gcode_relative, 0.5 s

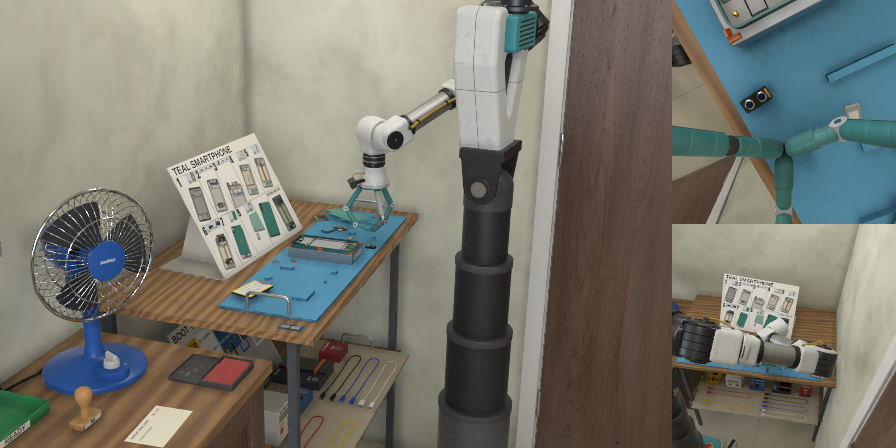R 413 -334 20, 0 0 -100, 68 -74 0, 4, tips 0 -8 166, 7 4 167, -7 4 167. Base. Camera -507 1681 809, 43 -84 -32, -89 -46 1

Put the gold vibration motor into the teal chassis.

G91 G1 X8.1 Y67.4 Z5.4 A0.1 B-0.2 C53.1 S0.0
